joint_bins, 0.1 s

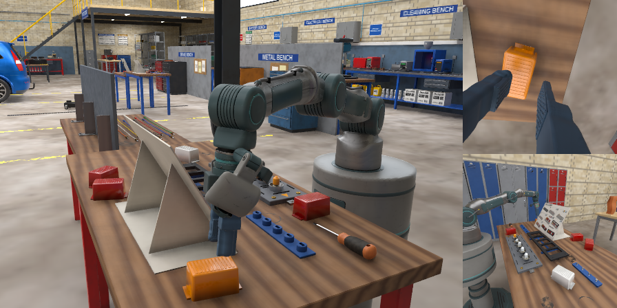R joints -25 70 24 -1 79 39, 759 345 965, 11 4 -99, 23 97 7, 40. Torso joints 173. Base. Camera 1073 883 1301, -50 -83 -25, -86 51 1

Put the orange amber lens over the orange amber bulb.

128 128 129 128 128 128 113 128 128 128 128
